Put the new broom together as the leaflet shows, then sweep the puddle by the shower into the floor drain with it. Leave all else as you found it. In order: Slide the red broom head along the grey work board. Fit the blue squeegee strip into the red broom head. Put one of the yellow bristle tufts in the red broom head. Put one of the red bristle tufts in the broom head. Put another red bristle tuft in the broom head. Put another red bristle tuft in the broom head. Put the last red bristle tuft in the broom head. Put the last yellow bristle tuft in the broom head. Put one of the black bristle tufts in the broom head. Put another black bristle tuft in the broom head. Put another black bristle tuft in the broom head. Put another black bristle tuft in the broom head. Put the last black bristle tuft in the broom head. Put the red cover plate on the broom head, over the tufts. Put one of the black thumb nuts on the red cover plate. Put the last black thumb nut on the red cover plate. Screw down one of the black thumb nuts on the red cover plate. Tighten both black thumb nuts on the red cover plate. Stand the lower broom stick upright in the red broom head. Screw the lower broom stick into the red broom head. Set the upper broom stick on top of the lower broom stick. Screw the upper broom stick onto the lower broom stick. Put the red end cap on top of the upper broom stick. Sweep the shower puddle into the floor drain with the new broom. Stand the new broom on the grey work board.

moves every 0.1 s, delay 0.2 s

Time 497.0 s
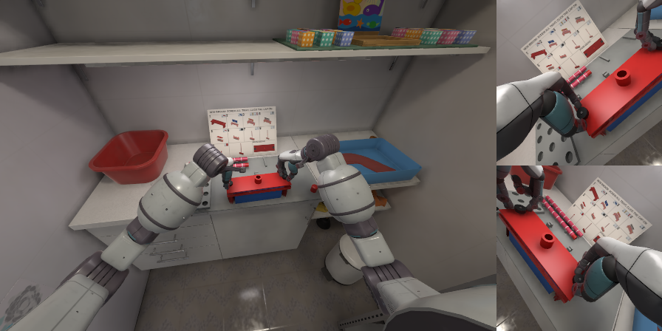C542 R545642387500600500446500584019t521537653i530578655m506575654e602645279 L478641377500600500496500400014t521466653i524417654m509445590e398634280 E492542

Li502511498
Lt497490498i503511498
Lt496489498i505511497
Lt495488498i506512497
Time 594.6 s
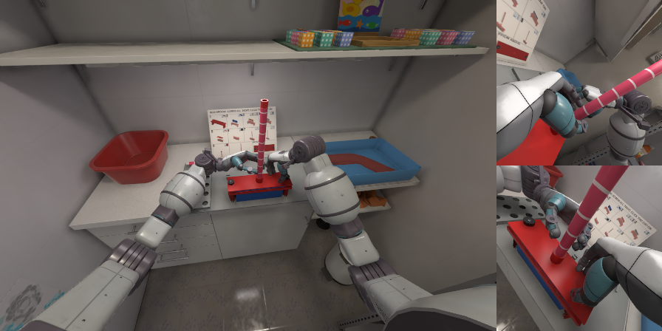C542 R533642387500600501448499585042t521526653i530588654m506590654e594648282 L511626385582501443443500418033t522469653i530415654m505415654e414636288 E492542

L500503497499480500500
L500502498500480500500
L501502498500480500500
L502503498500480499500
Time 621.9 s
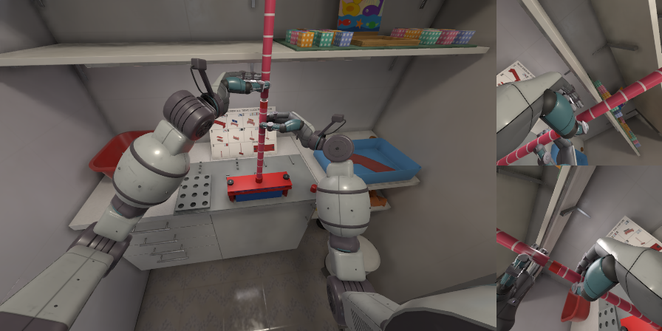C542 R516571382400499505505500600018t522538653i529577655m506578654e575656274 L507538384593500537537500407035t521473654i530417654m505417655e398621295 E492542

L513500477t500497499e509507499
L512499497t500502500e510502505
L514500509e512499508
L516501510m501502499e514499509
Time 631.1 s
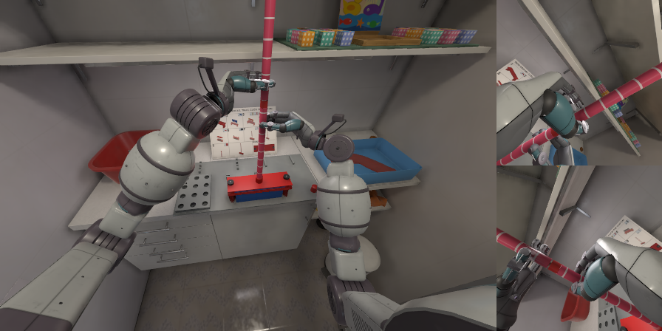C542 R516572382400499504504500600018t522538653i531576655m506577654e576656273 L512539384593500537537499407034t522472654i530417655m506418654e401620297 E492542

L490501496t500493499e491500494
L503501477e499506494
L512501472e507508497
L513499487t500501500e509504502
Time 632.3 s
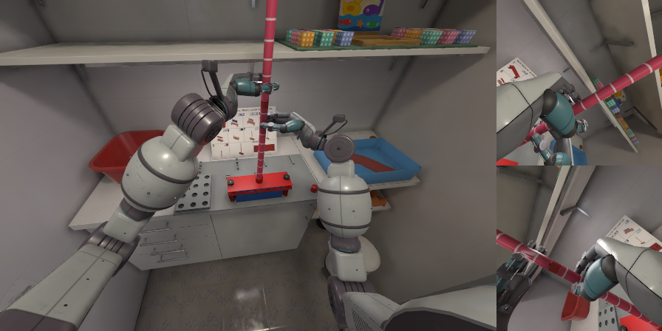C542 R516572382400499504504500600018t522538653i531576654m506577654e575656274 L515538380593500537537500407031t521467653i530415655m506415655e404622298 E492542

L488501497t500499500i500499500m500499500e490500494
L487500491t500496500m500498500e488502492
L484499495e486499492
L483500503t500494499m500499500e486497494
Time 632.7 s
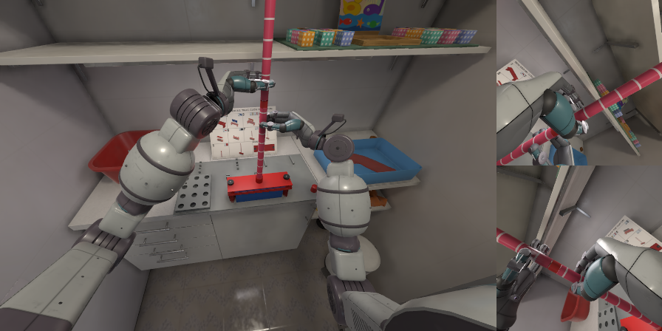C542 R515572382400499504504500600018t522538653i531576655m506578654e576656273 L511539383593500537537499407034t521471654i530417655m506417654e400621296 E492542

L492501503e493498497
L509501495t501494499e507503502
L517500490t500494499e514505504
L513500493e510504503
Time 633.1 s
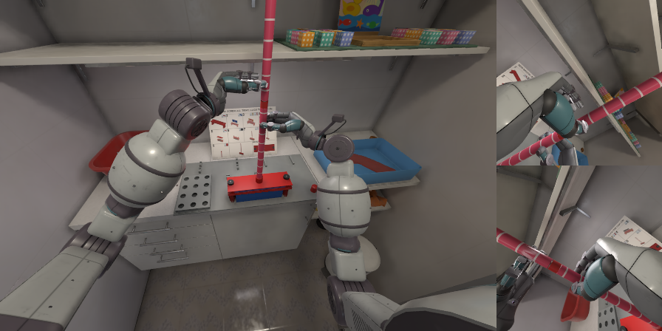C542 R516572382400499505505500600018t522538653i531577655m506578654e576656273 L507539383593500537537499407032t521469653i530416655m506416654e398620295 E492542

Lt500501500
Lt500503500
hold
hold
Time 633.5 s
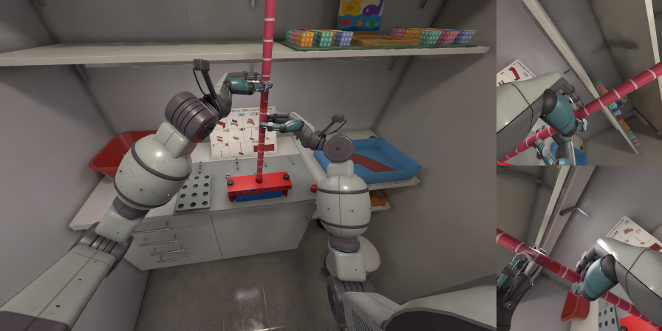C542 R515572382400499504504500600018t522538653i531577655m506578654e575656273 L511538381593500537537500407028t521465653i530416655m506416654e400621296 E492542

hold
L496500488
L493500480
L496499487
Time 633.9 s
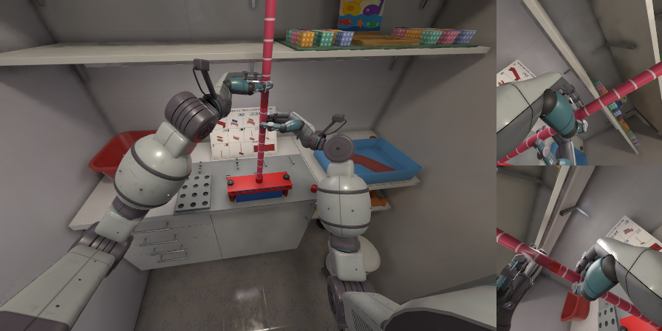C542 R516572382400499504504500600018t522538653i531577655m506578654e576656273 L511538381593500537537500407031t521468653i530416655m506416654e400621296 E492542

L504499501
L512500509m500504499
L517501509i500502500e513499508
L519501502m500503500e514500508
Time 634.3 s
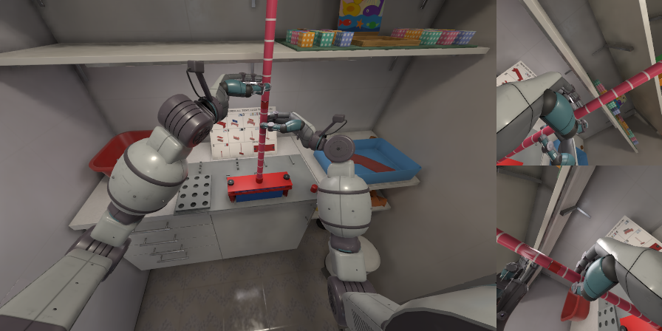C542 R516572382400499504504500600018t522538653i531576655m506578654e576656273 L510538377593500537537500407032t521468653i530416655m506415654e400622295 E492542

L518501499t500500501m500504500e513501507
L507501514i500504499e505497506
L494500531i500505498m501506498e496491506
L487500524i500502499e491492502
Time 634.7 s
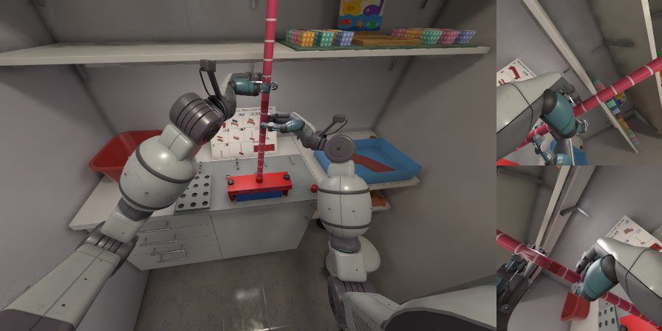C542 R516571381400499504504500600018t522537653i531576654m506577654e576656273 L515538378593501537537500407033t521468653i530414655m506414655e404622298 E492542

L488501504i500499500m500499500e491499496
L487501492t500496499i500498501e489502492
L485499492t500495499m500498501e486500492
L483500498t500494498m500499500e485498493
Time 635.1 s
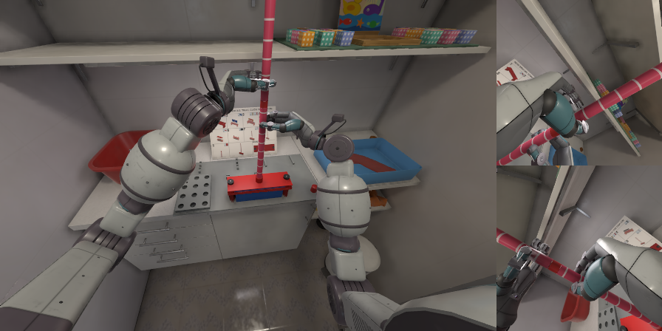C542 R516572382400499505505500600018t522538653i531577655m506578654e576656273 L512538385593501537537499407033t522472654i530418654m506418654e402620297 E492542

L485500501t500492498e488498494
L496501487t500491498e495503493
L508501471e504508494
L513500477t500499500e509507499
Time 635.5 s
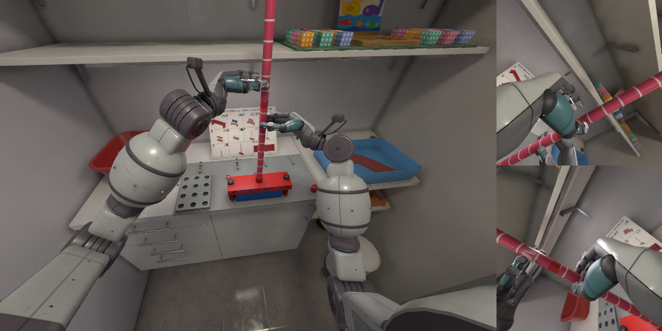C542 R516572382400499505505500600018t522538653i531576655m506578654e576656273 L506538383593500537537500407032t521469653i530416655m506417654e396620294 E492542

L512500496t500502501e510502505
L513500509t500503501e511499508
L516501510e515500509
L519501503e516502508
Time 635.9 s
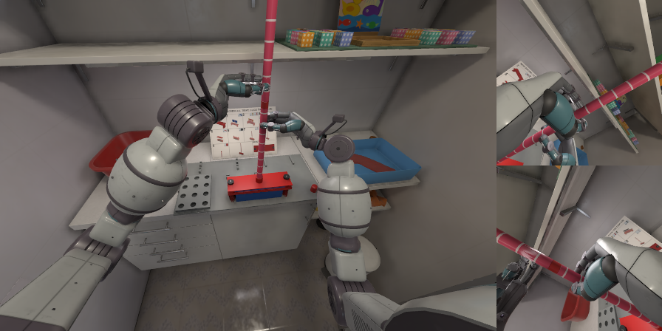C542 R516571382400499504504500600018t522538653i531576654m506578654e576656274 L509538377593501538538500407029t521465653i530416655m506415654e399622295 E492542

L519501498m500501501e514502506
L505500501e502499502
L489499509i500504499m500506499e489495498
L484500511i500504499e487495496
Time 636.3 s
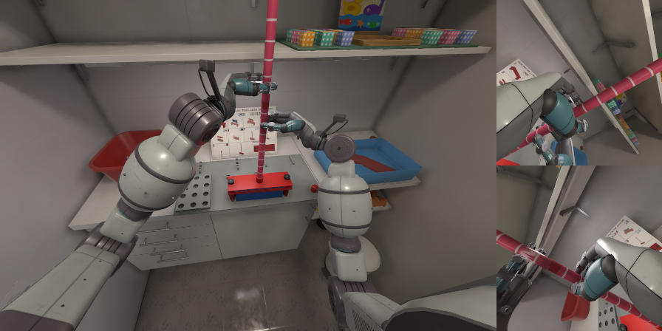C542 R516571381400499504504500600018t522537653i531575654m506577654e576656273 L515538378593501537537500407034t521467653i530413655m506412656e404622297 E492542

Rt502534486m500491496 Le493497498
Li500500501m500499500
Li500499500
hold
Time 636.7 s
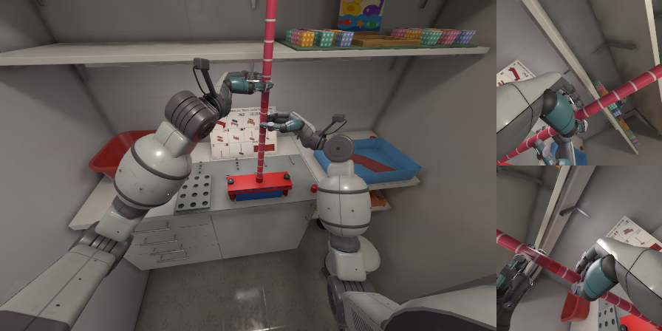C542 R516572382400499504504500600018t522538653i531576654m506577654e576656273 L511538381593500537537500407029t521467653i530417654m506418654e401621296 E492542

Lt500497500i500504500m500504500
L500501502t500495500m500505500
L501501502i500505500m500505500
Lt500496500i500506500m500505500
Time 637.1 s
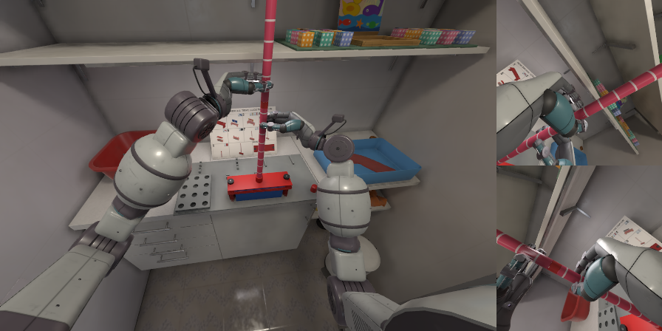C542 R516572382400499504504500600018t522538653i531576654m506577654e576656273 L511538381593500537537500407029t521467653i530417655m506417655e400621296 E492542

Lt500501500i500506500m500501500
Lt501494499i500504499m500502499
Lt502480494i500510496m500506497
Lt503468489i499518493m500510496
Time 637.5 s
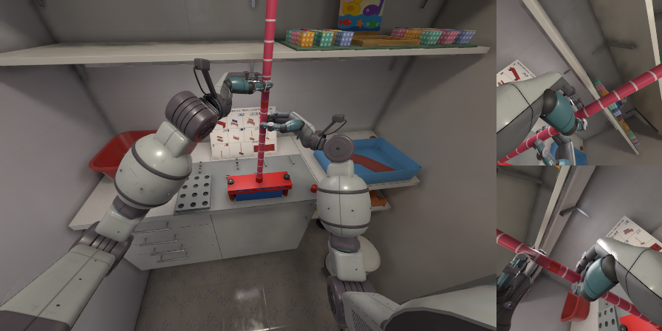C542 R516572382400499504504500600018t522538653i531576654m506577654e576656273 L511538381593500537537500407022t521465654i530423655m506422655e400621296 E492542

Lt504465486i499521491m501512495
Lt504466487i499522492
Lm501512495
hold
L500501501500503500500
L500501503500510500500
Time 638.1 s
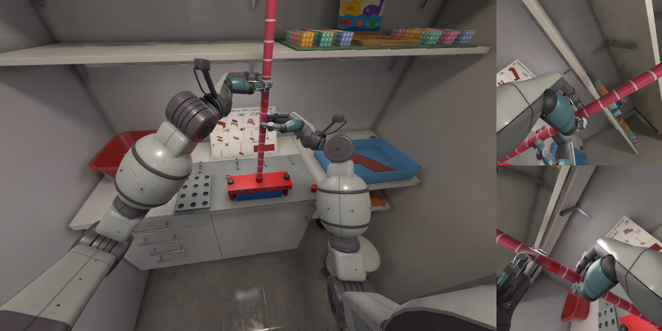C542 R516572382400499505505500600018t522538653i531576654m506577654e576656273 L511538381593500537537500407018t521462653i529424655m506423654e401621296 E492542

L499501504500515500500
L499501505499517500500
L499501504499518500500e464468501
L500501504500518500500e464463502
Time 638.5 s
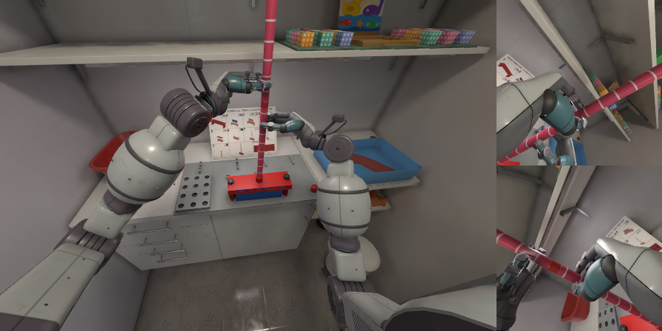C542 R516572382400499505505500600018t522538653i531576654m506577654e576656273 L511538381597500524524500403018t521462653i529424654m506423654e395617296 E492542

L500501504500518500500
L500501504499518500500
L499501504499515500500
L499501503500511500500
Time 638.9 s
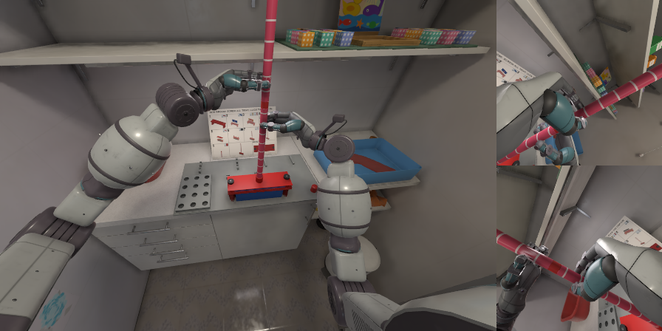C542 R516571382400499504504500600018t522538653i531576654m506577654e576656273 L511538381600500500500500400018t521462653i529424654m506423654e382604297 E492542

L500501502500508500500e496489503
L500501501500507500500
L500501502499507501500
L500501501499507501500t504464486i500520492m500510497
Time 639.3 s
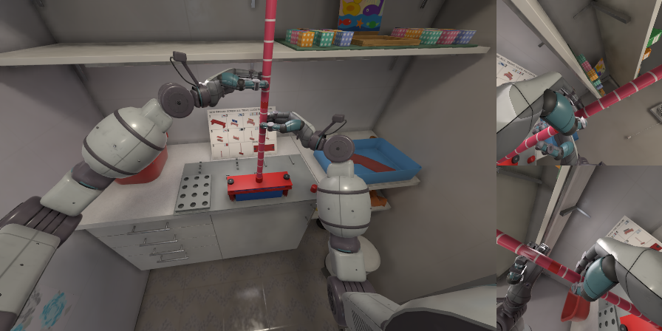C542 R516571382400499504504500600018t522538653i531576654m506577654e576656273 L511538382599500486486500401018t521463653i529425654m506424653e377596298 E492542

L501501502500509500500e509503506
L502501503500513500500
L502501504500516500500
L503501504500518500500
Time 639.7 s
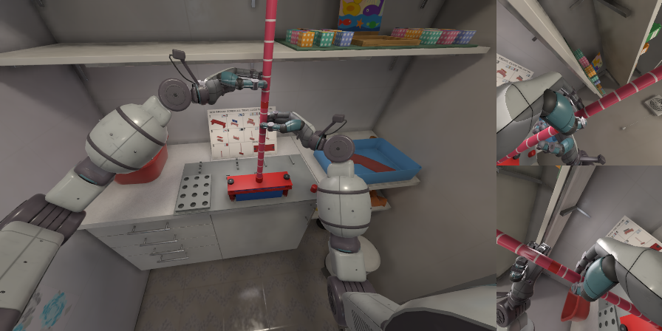C542 R516571382400499504504500600018t522538653i531576654m506577654e576656273 L511538382596500473473500404017t521462653i530425654m506424654e380596301 E492542

L503501503500515500500
hold
hold
hold
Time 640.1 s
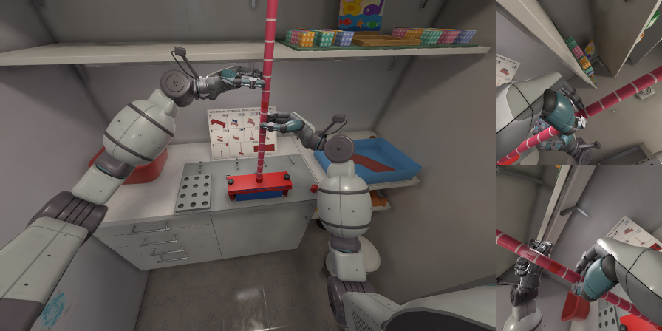C542 R516571381400499504504500600018t522537653i531576654m506577654e576656273 L511538383590500457457500410016t521461653i530426654m506425654e388599305 E492542

L500500500500500500500
hold
hold
hold
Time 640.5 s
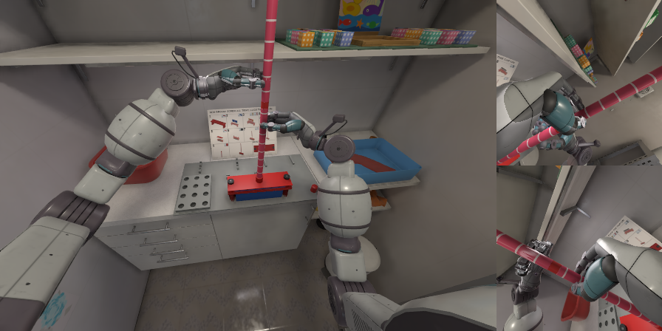C542 R516571381400499504504500600018t522538653i531576654m506577654e576656273 L510538383590501456456500410015t521460653i530425654m506424654e389599305 E492542

hold
hold
L500500501
hold
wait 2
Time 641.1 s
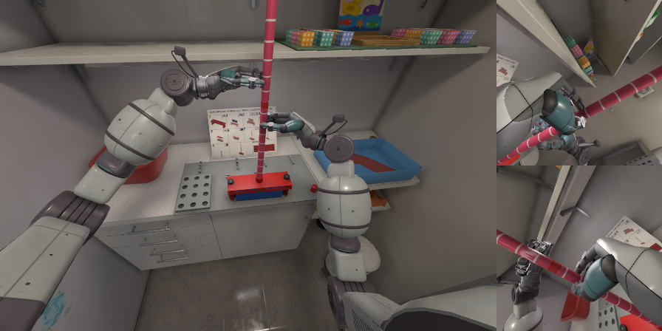C542 R516571382400499504504500600018t522538653i531576654m506577654e576656273 L510538383590501456456500410015t521460653i530425654m506424654e389599305 E492542

Lt503471489i500518493m500509496
Lt501486496i500508497m500504498
Lt501500500i499500500m501500500
Lt500501500i499500500m500499500
Li500499500
Lt500500499m500499500
Lt500501500i500499500m500498500
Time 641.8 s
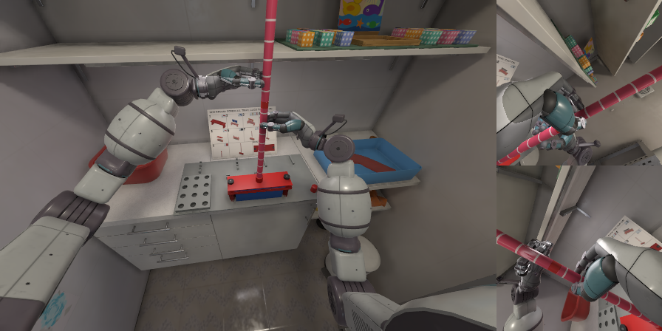C542 R516571382400499504504500600018t522538653i531576654m506577654e576656273 L510538383590501456456500410019t521462653i529424654m506423654e389599305 E492542

Lt500506500i500495500m500494500
Lt501510500i500489500m500490500
L500501500t501508500i500490500m500493500
Lt500503500i500495500
hold
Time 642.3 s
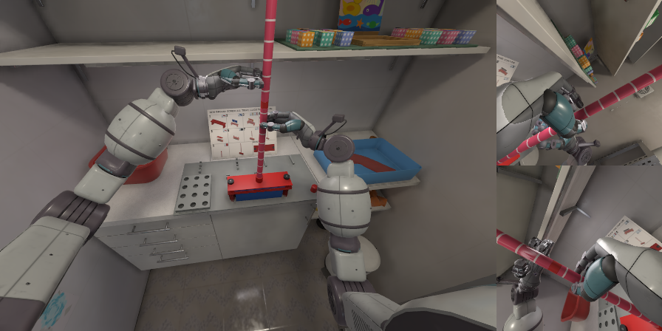C542 R516571382400499504504500600018t522538653i531576654m506577654e576656273 L510538383590501456456500410035t521470653i530415654m506414654e389599305 E492542

Li500501500
L498501500500498500500
Rt503535486m500491497 L496501500500495500500
L490501499500490500500
L486500499500486499500
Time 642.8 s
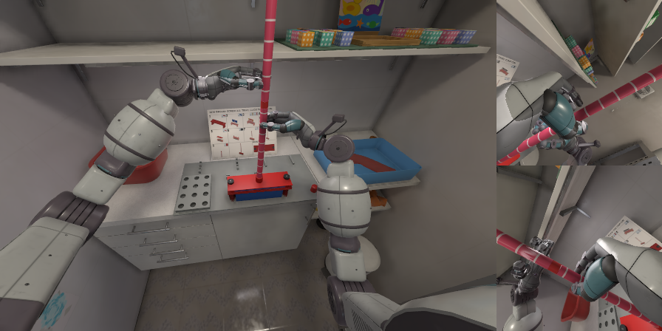C542 R516571382400499504504500600018t522538653i531576654m506577654e576656273 L510538383591501458458500409038t521471653i530413654m506413654e389599305 E492542

L486500497500483499500
L491501495500482500500
L495500493500483500500
L497500493500484500500
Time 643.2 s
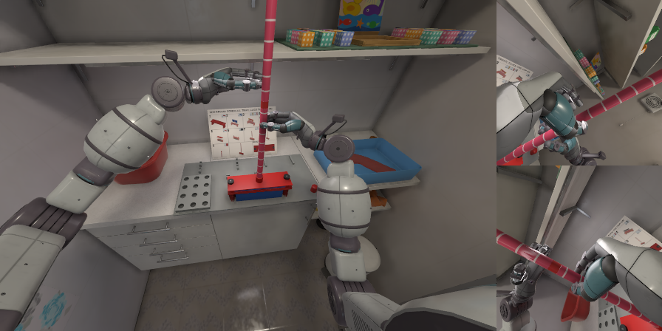C542 R516571382400499504504500600018t522538653i531576654m506577654e576656273 L505538383598500480480500402038t521471653i530413654m506413654e375595297 E492542

L498501493500484500500e494508490
L497500493500483500500e511531492
L497501494499483500500
L497499495500483500500
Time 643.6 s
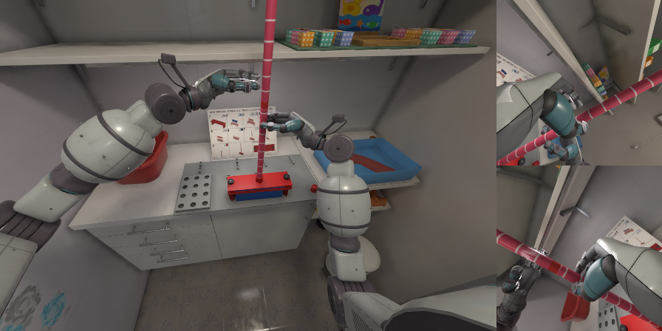C542 R516571382400499504504500600018t522538653i531576654m506577654e576656273 L504538381600500499499500400038t521471653i530413654m506413654e370592293 E492542

L498499495500484500500
L498500497500488500500
L499500499500492500500
L499501500
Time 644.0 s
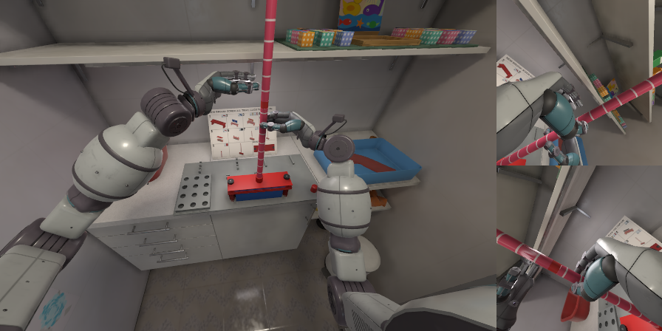C542 R516571382400499504504500600018t522538653i531576654m506577654e576656273 L502538379597500523523500403038t521471653i530413654m506413654e380609291 E492542

hold
hold
hold
hold
hold
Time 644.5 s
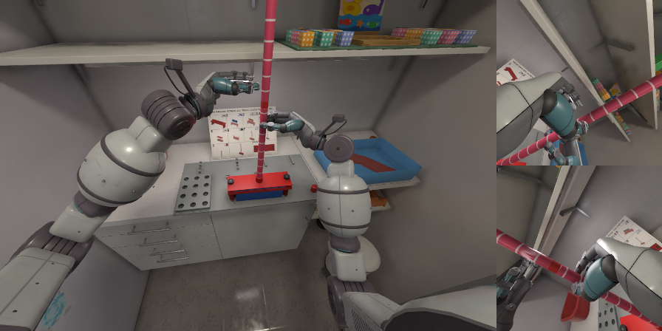C542 R516571382400499504504500600018t522538653i531576654m506577654e576656273 L502538379596500526526500404038t521471653i530413654m506413654e381611291 E492542

Lt515494501i501487501m500496502
Lt547472493i503460498m500479504
Lt562448474i505436484m500440499
Lt547430454i506431468m500421483
L500500501t505428446i504459476m501434475
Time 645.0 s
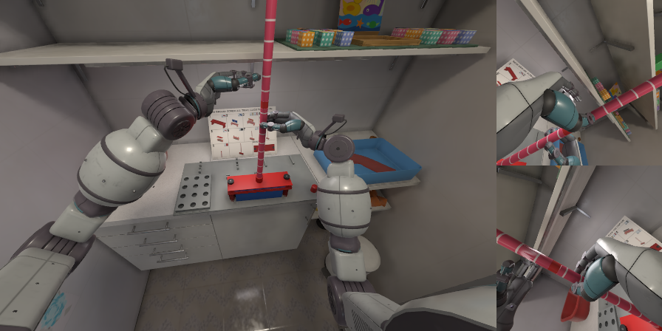C542 R516571382400499504504500600018t522538653i531576654m506577654e576656273 L502538379597500526526500403047t569445646i533371652m506385659e381611291 E492542

Lt486451462i502482486m501460474
Lt485477482i501493493
Lt493494497i500504502m500496496
Lt501502502i498530514m500520513
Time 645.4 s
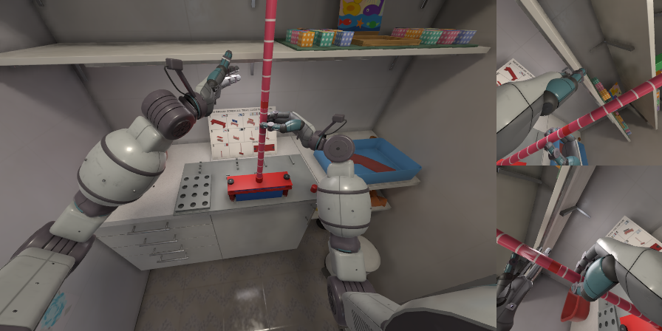C542 R516571382400499504504500600018t522538653i531576654m506577654e576656273 L502538379596500526526500404032t579375593i537329627m506316632e381611291 E492542

Lt504504503i497557512m500553518
Lt507508505i497558498m500566508
Lt505506504i499535492m500551495
Lt504505503m500525493
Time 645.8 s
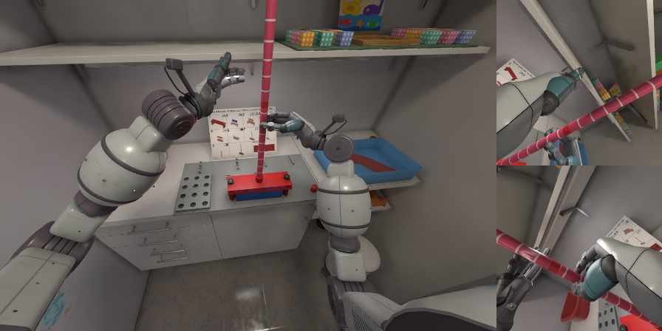C542 R516571382400499504504500600018t522538653i531576654m506577654e576656273 L502538379597500526526500403000t578376594i534375639m507354648e381611291 E492542

Li500505497m500510495
Lm500505497
L501501501
L510501502
